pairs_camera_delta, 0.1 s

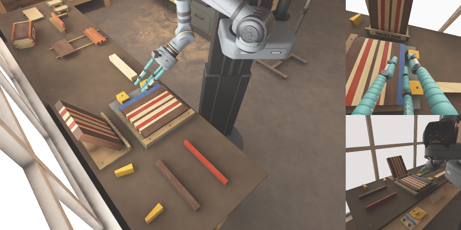R -144 -134 1063, -66 71 25, -73 -55 -41, 37. Base. Camera 863, 0 -62 -78

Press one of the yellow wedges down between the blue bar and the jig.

position x=-3 y=+38 z=-28 rotation rx=+2.8 ry=-1.6 rz=-0.6 | base forward=+0 left=+0 turn_left=+0.0
